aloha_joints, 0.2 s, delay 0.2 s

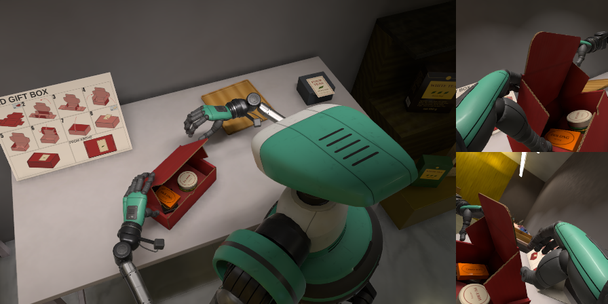R joints 18 33 -5 104 106 -56 -55, 512 -126 190, 26 71 -66, 39 55 74, 36, tips 16 24 123, 21 73 125, 4 77 125, -13 80 122, -27 81 110. L joints 10 39 -14 104 123 -40 -66, 490 106 138, 26 -78 -58, -49 41 -77, 96, tips 14 17 120, 21 -108 123, 4 -106 126, -13 -106 121, -27 -102 104. Torso joints 248. Base. Camera -86 480 1174, 38 -49 -78, -78 -62 1
[0.173, 0.688, -0.242, 1.822, 2.150, -0.706, -1.150, 1.00, 0.014, 0.017, 0.120, 0.021, -0.108, 0.123, 0.004, -0.106, 0.126, -0.013, -0.106, 0.121, -0.027, -0.102, 0.104, 0.318, 0.576, -0.089, 1.811, 1.842, -0.981, -0.957, 0.37, 0.016, 0.024, 0.123, 0.021, 0.073, 0.125, 0.004, 0.077, 0.125, -0.013, 0.080, 0.122, -0.027, 0.081, 0.110, 0.248, 0.000, 0.000, 0.000]

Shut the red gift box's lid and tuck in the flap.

[0.249, 0.761, -0.332, 1.778, 2.189, -0.666, -0.895, 1.00, 0.016, 0.012, 0.124, 0.021, -0.107, 0.124, 0.004, -0.106, 0.126, -0.013, -0.106, 0.121, -0.028, -0.104, 0.103, 0.473, 0.717, -0.209, 1.932, 1.558, -0.909, -0.561, 0.50, 0.015, 0.015, 0.124, 0.021, 0.078, 0.126, 0.004, 0.078, 0.126, -0.013, 0.079, 0.122, -0.028, 0.081, 0.109, 0.248, 0.000, 0.000, 0.000]
